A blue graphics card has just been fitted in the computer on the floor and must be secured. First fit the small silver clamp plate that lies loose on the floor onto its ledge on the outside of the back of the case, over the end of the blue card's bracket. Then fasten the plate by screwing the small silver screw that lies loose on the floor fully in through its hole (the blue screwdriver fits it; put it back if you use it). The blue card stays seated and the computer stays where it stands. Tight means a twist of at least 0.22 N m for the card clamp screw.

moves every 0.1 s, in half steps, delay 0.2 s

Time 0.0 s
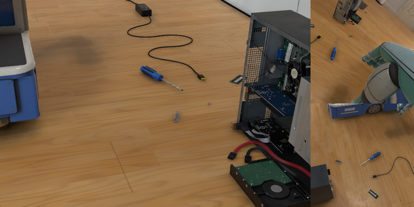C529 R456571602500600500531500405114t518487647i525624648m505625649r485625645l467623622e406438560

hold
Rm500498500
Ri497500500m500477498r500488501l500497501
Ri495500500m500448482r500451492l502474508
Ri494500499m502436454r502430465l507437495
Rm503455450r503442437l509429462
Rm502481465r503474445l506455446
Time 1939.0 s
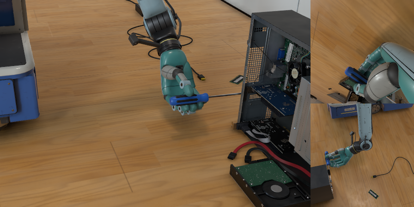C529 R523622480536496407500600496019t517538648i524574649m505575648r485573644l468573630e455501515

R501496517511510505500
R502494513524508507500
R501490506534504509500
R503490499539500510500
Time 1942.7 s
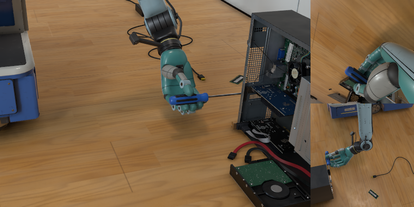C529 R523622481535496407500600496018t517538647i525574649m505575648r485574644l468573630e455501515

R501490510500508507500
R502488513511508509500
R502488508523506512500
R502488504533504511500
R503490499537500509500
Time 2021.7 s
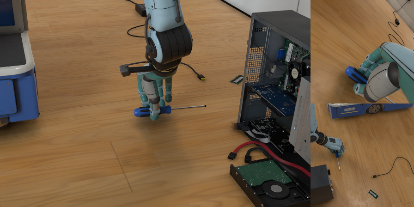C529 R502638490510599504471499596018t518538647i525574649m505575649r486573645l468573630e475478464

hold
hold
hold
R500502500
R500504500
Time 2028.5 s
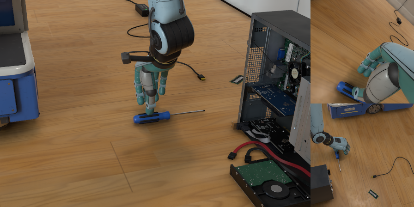C529 R499635497500600500472500596035t518530648i525583649m505583649r485584645l467586630e476475471

hold
Rt500498500
Rt500498501
hold
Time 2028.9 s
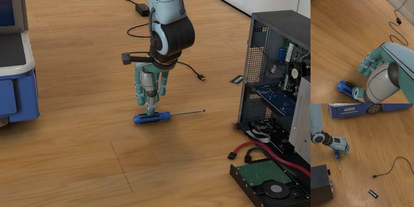C529 R499635496500600500472500596036t518529648i525583649m505583649r485584645l467586630e476475470

R501500498
R502502492
R503502488
R505502484
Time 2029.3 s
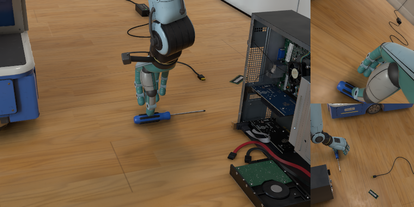C529 R499635496500600500472500596036t518529648i525583649m505583649r485584645l467586630e476475470

R504502486
hold
Rt501500500
hold
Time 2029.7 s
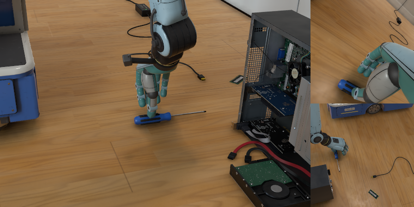C529 R500635494500600500472500596037t518528649i525583649m505583649r485584645l467586630e476475468

hold
hold
Rt500501499
hold
hold
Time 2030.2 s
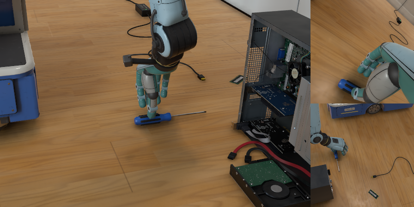C529 R500635493500600500472500596037t518528648i525583649m505583649r485584645l467586630e476476468

Rt500501500
hold
hold
R500492500
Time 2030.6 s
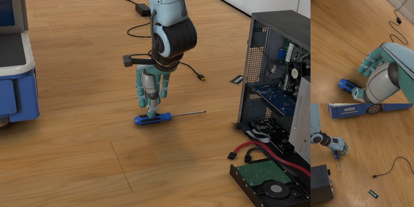C529 R500635493500600500472500596036t518529648i525583649m505583649r485584645l467586630e476476468

R500484500
R500484500
R500488500
hold
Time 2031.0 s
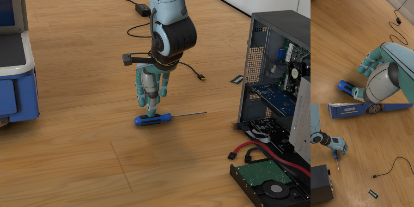C529 R500634493500600500472500596036t518529648i525583649m505583649r485584645l467586630e477474468

Rt500499500
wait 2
R505500491500504500500
R510500480500506500500
R513502471
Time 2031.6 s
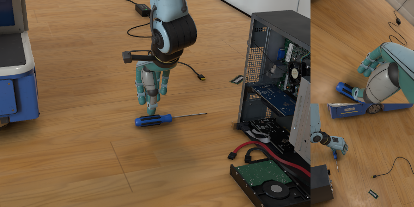C529 R500633493500600500472500596036t518528648i525583649m505583649r485584645l467586630e477473468

R514504469
hold
R507502488
R503500495
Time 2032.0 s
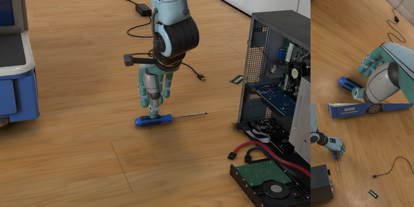C529 R502634489500600500475500597037t518528648i525583649m505583649r485584645l467586630e476474465

hold
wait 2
R502510497500504500500
R504520493500508500500t500501500i500499500m500499500r500498500l500499500
R504530493m500501500r500497500l500498500
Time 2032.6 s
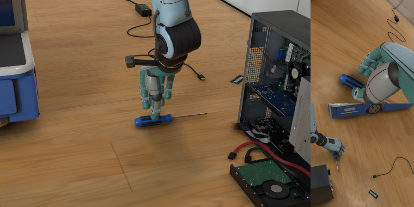C529 R502634489500600500475500597037t518528648i525583649m505583649r485584645l467586630e476475464

R503534495t501508499i499496500m500499500
R504530498t500502500i500498500m500498500
R503522499t500504499i500498499m500499500l500499500
Rt500511498i500494499m500496500
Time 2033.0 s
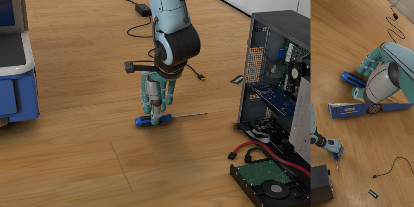C529 R503638488500600500478500598031t518532647i525580649m505583649r486581645l467584630e474480463

Rt500498500i500501500m500501500
Rt500502500i500499500m500499500r500496500l500496500
Rt500493502i500503501r499500500l500500499
Rt500496501r500501500l500501500
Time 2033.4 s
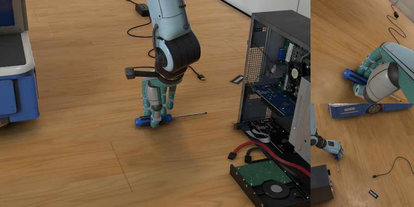C529 R503640488500600500478500598027t518535647i525579649m505581649r486580645l467583630e473482463

hold
hold
Rt500504500i500496500m500498501r500497500l500496500
Rt500503499i500497499m500501500
